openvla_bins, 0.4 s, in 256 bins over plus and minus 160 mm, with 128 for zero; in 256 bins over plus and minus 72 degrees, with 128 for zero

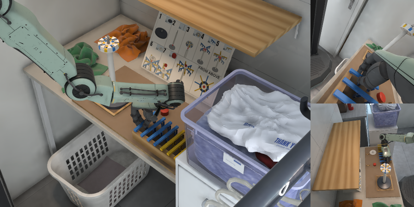R -51 75 1930, -5 69 73, -77 -49 41, 6, tips 20 44 149, 31 68 150, 9 69 149, -13 48 74. Camera 1437, -3 -73 -68

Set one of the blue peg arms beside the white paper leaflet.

134 74 113 128 130 130 0 128 128 128 128 128 128 128 128 128 128 129 126
